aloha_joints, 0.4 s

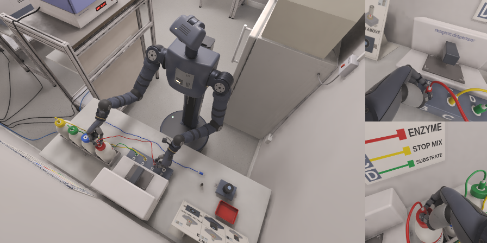R joints 30 14 2 100 19 -72 56, 675 -251 1027, 45 57 -69, 79 -61 2, 2, tips 17 36 124, 16 60 125, 6 45 63, -10 43 56, -22 42 51. L joints 12 13 -28 104 -1 -55 84, 584 63 875, 38 -63 -68, -85 -53 2, 2, tips 16 -35 124, 16 -59 125, 6 -45 63, -10 -43 56, -22 -42 51. Torso joints 734. Base. Camera 829 333 2060, -45 -20 -87, -48 88 5
[0.214, 0.226, -0.486, 1.806, -0.022, -0.952, 1.464, 0.02, 0.016, -0.035, 0.124, 0.016, -0.059, 0.125, 0.006, -0.045, 0.063, -0.010, -0.043, 0.056, -0.022, -0.042, 0.051, 0.518, 0.242, 0.028, 1.741, 0.329, -1.260, 0.970, 0.02, 0.017, 0.036, 0.124, 0.016, 0.060, 0.125, 0.006, 0.045, 0.063, -0.010, 0.043, 0.056, -0.022, 0.042, 0.051, 0.734, 0.000, 0.000, 0.000]

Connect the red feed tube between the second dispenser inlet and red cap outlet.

[0.213, 0.227, -0.485, 1.804, -0.018, -0.949, 1.464, 0.07, 0.016, -0.031, 0.124, 0.016, -0.064, 0.126, 0.006, -0.045, 0.063, -0.011, -0.043, 0.056, -0.021, -0.041, 0.051, 0.517, 0.241, 0.027, 1.739, 0.329, -1.261, 0.970, 0.07, 0.017, 0.032, 0.124, 0.015, 0.064, 0.125, 0.006, 0.046, 0.063, -0.010, 0.043, 0.055, -0.021, 0.042, 0.051, 0.734, 0.000, 0.000, 0.000]
